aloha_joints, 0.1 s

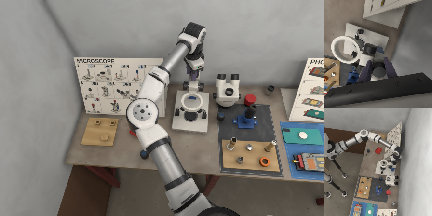R joints -26 102 92 70 79 93 -146, 857 -98 205, 1 1 -100, 98 22 1, 33. Torso joints 609. Base. Camera 268 73 924, 53 -2 -85, -17 -98 -8
[-0.453, 1.787, 1.602, 1.216, 1.374, 1.620, -2.557, 0.30, 0.609, 0.000, 0.000, 0.000]

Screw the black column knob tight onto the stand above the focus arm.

[-0.451, 1.783, 1.598, 1.231, 1.370, 1.619, -2.504, 0.00, 0.608, 0.000, 0.000, 0.000]
